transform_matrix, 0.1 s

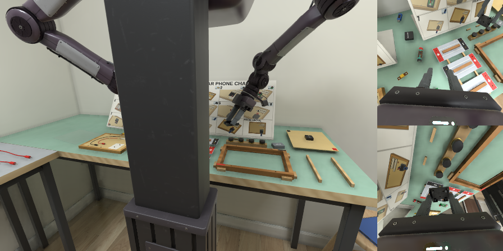R 422 -54 111, -29 50 -82, -87 -50 0, 43. L 315 189 110, 54 -32 -78, -52 -86 -1, 38. Base. Camera -400 -141 356, 90 32 -31, 32 -95 -4
right matrix: 0.407 -0.867 -0.287 0.422 -0.711 -0.498 0.496 -0.054 -0.573 0.002 -0.819 0.111; gripper: 0.043
left matrix: 0.668 -0.516 0.536 0.315 -0.408 -0.856 -0.317 0.189 0.622 -0.007 -0.783 0.110; gripper: 0.038
base: 0.000 0.000 0.000

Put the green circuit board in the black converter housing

right matrix: 0.407 -0.867 -0.287 0.422 -0.711 -0.498 0.497 -0.054 -0.573 0.002 -0.819 0.111; gripper: 0.033
left matrix: 0.706 -0.399 0.585 0.285 -0.312 -0.917 -0.249 0.229 0.636 -0.007 -0.772 0.105; gripper: 0.050
